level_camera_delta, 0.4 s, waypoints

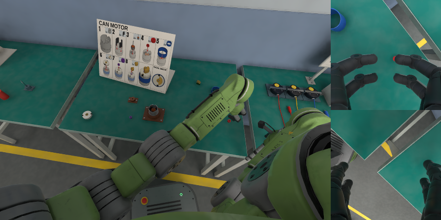R 407 640 198, 0 100 2, 75 -1 66, 126, tips 18 -74 147, 18 74 147, -18 74 147, -18 -74 147. L 293 611 372, 27 93 24, 66 -1 -75, 26, tips 19 21 131, 18 -21 131, -18 -21 131, -18 21 131. Base. Camera 683, 0 85 53, 100 0 0

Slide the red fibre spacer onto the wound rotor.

R499500500500500500500 L541532496501507499501t500500500i500499500m500500500r500500500 B500501500
